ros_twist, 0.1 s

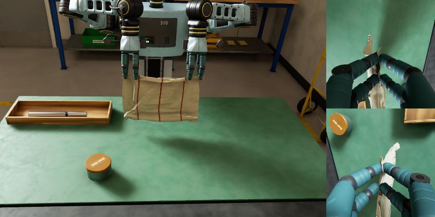R 547 -98 245, 26 0 -97, -97 1 -26, 0, tips 18 -3 131, 19 10 131, -19 5 132, -19 -10 132. L 548 129 246, 26 0 -97, 97 -1 26, 0, tips 19 4 132, 19 -10 132, -19 -9 132, -19 5 132. Base. Camera 1448 -42 706, -83 6 -56, 4 100 4

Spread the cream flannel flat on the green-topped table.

right_twist: {linear: {x: 0.000, y: 0.000, z: 0.000}, angular: {x: 0.00, y: 0.00, z: 0.00}}
right_gripper: {position: 0.000}
right_thumb: {thumb_x: 0.000, thumb_y: 0.000, thumb_z: 0.000}
right_index: {index_x: 0.000, index_y: 0.000, index_z: 0.000}
right_middle: {middle_x: 0.000, middle_y: 0.000, middle_z: 0.000}
right_ring: {ring_x: 0.000, ring_y: 0.000, ring_z: 0.000}
left_twist: {linear: {x: 0.000, y: 0.000, z: 0.000}, angular: {x: 0.00, y: 0.00, z: 0.00}}
left_gripper: {position: 0.000}
left_thumb: {thumb_x: 0.000, thumb_y: 0.000, thumb_z: 0.000}
left_index: {index_x: 0.000, index_y: 0.000, index_z: 0.000}
left_middle: {middle_x: 0.000, middle_y: 0.000, middle_z: 0.000}
left_ring: {ring_x: 0.000, ring_y: 0.000, ring_z: 0.000}
cmd_vel: {linear: {x: 0.000, y: 0.000}, angular: {z: 0.00}}
